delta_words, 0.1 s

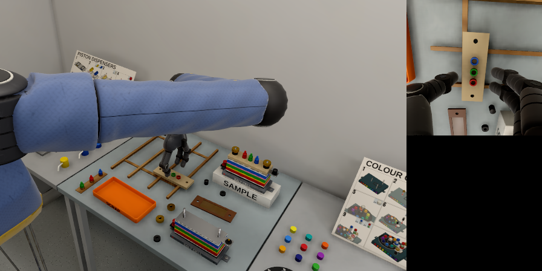R -55 878 1052, -1 100 0, 54 0 84, 60, tips 0 -42 177, 15 40 178, -15 41 178. Base. Camera 948, 4 56 83, 100 -7 0

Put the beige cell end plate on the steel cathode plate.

R down 4 tipaway 0 open 1t500500500i500500500m500500500
